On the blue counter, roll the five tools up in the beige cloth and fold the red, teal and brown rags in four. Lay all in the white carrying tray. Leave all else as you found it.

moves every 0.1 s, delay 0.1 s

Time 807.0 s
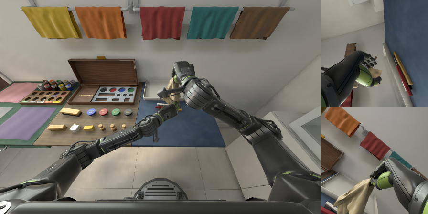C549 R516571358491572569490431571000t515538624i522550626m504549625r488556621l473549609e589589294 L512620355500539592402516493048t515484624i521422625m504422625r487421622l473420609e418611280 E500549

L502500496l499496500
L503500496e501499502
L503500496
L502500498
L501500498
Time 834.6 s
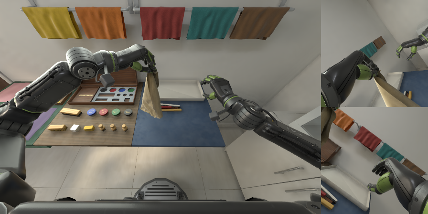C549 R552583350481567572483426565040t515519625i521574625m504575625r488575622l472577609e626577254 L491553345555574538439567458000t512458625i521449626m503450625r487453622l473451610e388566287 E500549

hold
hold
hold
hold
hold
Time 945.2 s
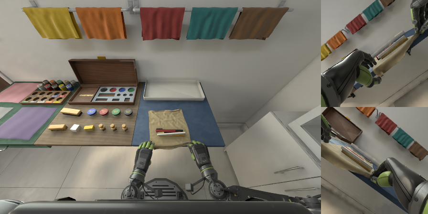C549 R539647306486574566485433573000t514544624i521551626m503549626r487547622l473549610e618599238 L486649304515572568485569429042t515481624i521424625m504424625r487424622l473422609e428619195 E500549

L498499501496500501500
hold
L499499500498500500500
L499500501
L499501503499500500500
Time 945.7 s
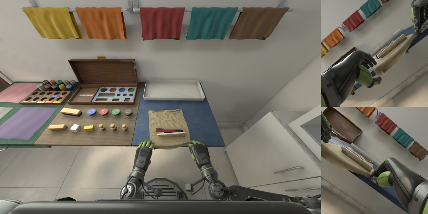C549 R539647306486574566485433573000t514544624i521551626m503549626r487547622l473549610e618599238 L486649303514576563484565426043t515482624i521424625m504424625r487424622l473422609e430618194 E500549

L499502504
L500503504
L500504502
L499504501
L499504500
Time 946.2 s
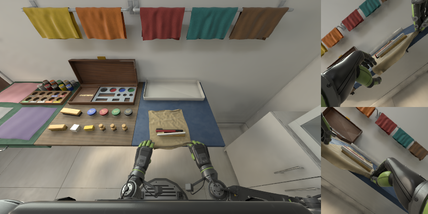C549 R539647306486574566485433573000t514544624i521551626m503549626r487547622l473549610e618599238 L486651305514576563484565425043t515482624i521424625m504424625r487424622l473422609e430619195 E500549

L499503501
hold
L499500502
L499500504
L499500505
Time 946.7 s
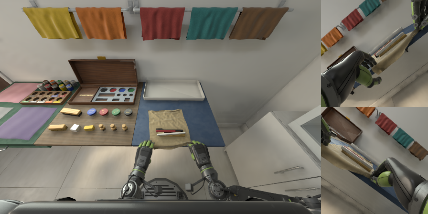C549 R539647306486574566485433573000t514544624i521551626m503549626r487547622l473549610e618599238 L485652305514576563484565425043t515482624i521424625m504424625r487424622l473422609e430619195 E500549

L499500505
L500500505
Rt503519492 L500500505
L499500504m500501500
L499500503
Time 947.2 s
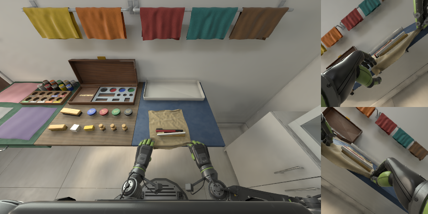C549 R539647306486574566485433573000t514545624i521551626m503550627r487547622l473549610e618599238 L486652308514576563484565425043t515482624i521424625m504424625r487424622l473422609e430621197 E500549

hold
hold
hold
L500500501500498500500e501501501
L500501502501497500500e503502501
L501501503501496500500e505502502
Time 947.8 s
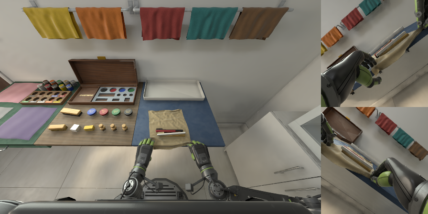C549 R539647306486574566485433573000t514545624i521551626m503550627r487547622l473549610e618599238 L486652308513576564485565425043t515482624i521424625m504424625r487424622l473422609e430621198 E500549

L501500503500495500500e505502502
L501500503500496500500e503502503
L500500502501497500500t500497500i500504500m500504500r500503500l500504500e499503504
L500500502t500495500i500502500m500502500r500505500l500505500e496502506
Lt500497500i500503500m500503500r500503500l500503500e494502507
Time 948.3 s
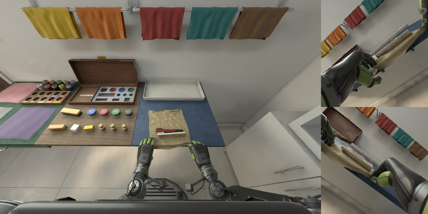C549 R539647306486574565485433573000t514545624i521551626m503550627r487547622l473549610e618599238 L486652309508575566490566426040t515480624i521426625m504425625r487426622l473424609e432622199 E500549

L499500502t500494499i500503500r500504500l500504500e493502507
L499499503t500501500i500502500r500499500l500499500e493502507
Lt500494499i500503500m500502500r500503500l500503500e496501505
L499499502t500498500i500504500m500505500
L500499500t500501500i500499500m500501500r500504500l500504500
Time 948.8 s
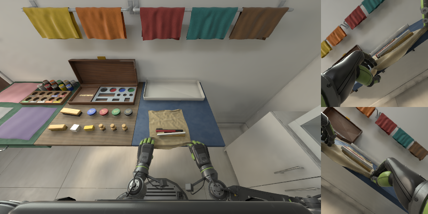C549 R539647306486574566485433573000t514545624i521551626m503550627r487547622l473549610e618599238 L486651310508575566490566426031t515475624i521429625m504428625r487430622l473428609e429623203 E500549

L500499500t500497500i500503500m500502500r500504500l500504500
L499499499t500499501m500504500r500501500l499500500
L499498499t500495499i500504499m500503499r500502500l500502500
L499498499t501487496i500508498m500505498r500503500l500503500
Lt501484495i500509498m500506498r500504500l500504500
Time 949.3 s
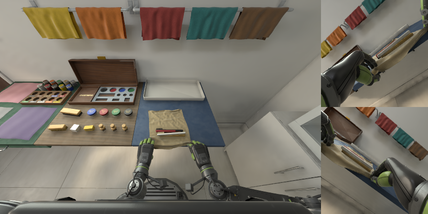C549 R539647306486574566485433573000t514545624i521551626m503550627r487547622l473549610e618599238 L486651309508575566490566426024t515471624i521433625m504432625r487434622l473432609e429623202 E500549

Lt501490497i500506499m500504499
Lt500498500i500503500m500502500l500502500
L499501500t499506503i500500501m500500501r500502500l500502500
Ll500502500
Lr500502500l500502500
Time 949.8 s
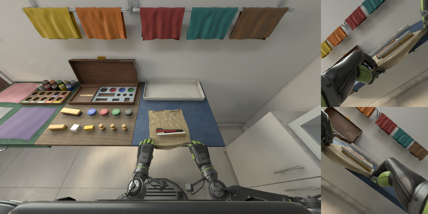C549 R539647306486574566485433573000t514545624i521551626m503550627r487547622l473549610e618599238 L486650309508575566490566426012t516463622i521437625m504436624r487438622l473436609e429623202 E500549

Lt500503501m500501500r500502500l500502500
Ll500502500
Lt500499500i500502500m500502500
L500500499t501494499i500504499m500503500r500501500
L500500498t501490497i500506498m500504499
L499499497t501493498m500504499r500502500l500501500
L499499497t500493498i500506499m500504499l500502500
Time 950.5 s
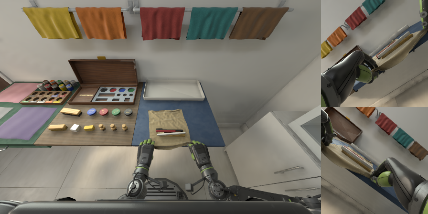C549 R539647306486574566485433573000t514545624i521551626m503550627r487547622l473549610e618599238 L486650308508575566490566426005t516459622i521439624m504438625r487441622l473439609e429622202 E500549

L499497498t500494498i500506499m500503499
L499496498t500494498i500506499m500504499r500501500
L499495499t501493497i499506498m500504499r500502500l500502500
L500495500t501492497i499507498
L500496500m500502500r500502500
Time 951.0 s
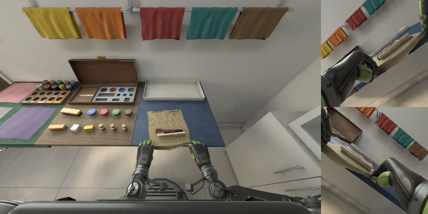C549 R539647306486574566485433573000t514545624i521551626m503550627r487547622l473549610e618599238 L486648307508575566490566426000t516455621i521443624m504443623r487444622l473442609e428622200 E500549

L499496500t501491497m500502500l500501500
L499496500i500508497r500502500l500502500
L499497500t501490496m500503499
L499497500i500509497
Ll500501500
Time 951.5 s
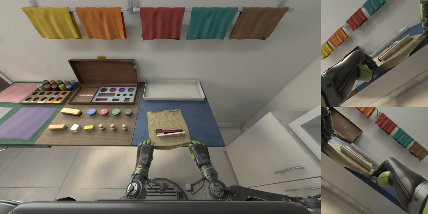C549 R539647306486574566485433573000t514545624i521551626m503550627r487547622l473549610e618599238 L486646307508575566490566426000t516455621i521443624m504445624r487446622l473444609e428622200 E500549

L499498500
Lr500501500
Lt501490496i499509497
hold
L500499501
Lt501489496l500501500
Lm501503500
Lm501503499
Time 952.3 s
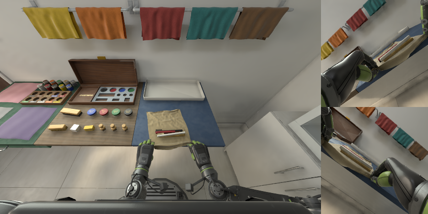C549 R539647306486574566485433573000t514545624i521551626m503550627r487547622l473549610e618599238 L487646307508575566490566426000t516455622i521443625m504445624r487447622l473446609e428621200 E500549

Li499510497r500501500
Lt501489495i499511496m500504498
hold
Li500511496l500501500
Lm500503499
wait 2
R499497502498500498500 L498498502498500500500
R499493504496500496500 L498495503496501501500
R500491505495500495500 L498492505495501502500
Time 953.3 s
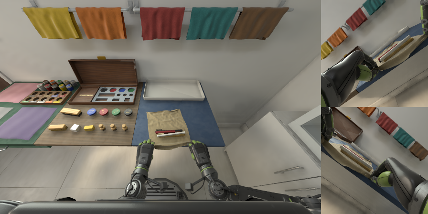C549 R539646306488576564484435574000t514545624i521551626m503550627r487547622l473549610e618599238 L486645307508576564490565424000t516455622i521443625m504446624r487448622l473447609e428622200 E500549

R499490505494499495500 L499491505494502503500
R499489506493499496500 L499492505494502502500
R499489506492499497500 L499492506493502501500
R500490508492499498500 L498492507492502501500
R499490509491499499500 L499492507491503501500
